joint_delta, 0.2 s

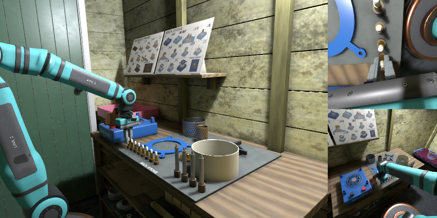R joints -8 -16 131 0 65 -93, 455 52 48, 0 0 -100, -98 -17 0, 11. Camera 25 -885 391, 56 81 -18, 82 -58 -4

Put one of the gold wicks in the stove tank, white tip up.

R500497495500507500497
